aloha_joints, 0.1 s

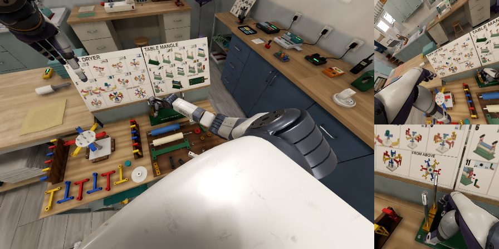R joints 28 23 -28 66 31 -37 46, 683 -210 104, 19 49 -85, 93 -36 0, 61, tips 15 -5 124, 15 99 125, 6 43 73, -10 41 63, -22 40 57. L joints 105 18 -78 94 69 -96 73, 564 -5 568, 0 0 -100, -100 0 0, 96, tips 15 12 123, 21 -106 124, 4 -106 125, -13 -107 122, -28 -104 102. Torso joints 910. Base. Head -39 57. Camera 105 -43 782, 42 -34 -84, -63 -78 0
[1.833, 0.308, -1.358, 1.643, 1.212, -1.681, 1.276, 1.00, 0.015, 0.012, 0.123, 0.021, -0.106, 0.124, 0.004, -0.106, 0.125, -0.013, -0.107, 0.122, -0.028, -0.104, 0.102, 0.485, 0.393, -0.488, 1.151, 0.546, -0.642, 0.799, 0.63, 0.015, -0.005, 0.124, 0.015, 0.099, 0.125, 0.006, 0.043, 0.073, -0.010, 0.041, 0.063, -0.022, 0.040, 0.057, 0.910, 0.000, 0.000, 0.000, -0.676, 0.999]

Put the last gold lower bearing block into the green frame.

[1.834, 0.309, -1.357, 1.646, 1.213, -1.683, 1.278, 1.00, 0.015, 0.012, 0.123, 0.021, -0.106, 0.124, 0.004, -0.106, 0.125, -0.013, -0.107, 0.122, -0.028, -0.104, 0.102, 0.389, 0.467, -0.455, 1.355, 0.533, -0.722, 0.850, 0.63, 0.015, -0.006, 0.124, 0.015, 0.099, 0.125, 0.006, 0.043, 0.074, -0.010, 0.041, 0.065, -0.022, 0.040, 0.058, 0.910, 0.000, 0.000, 0.000, -0.678, 0.998]
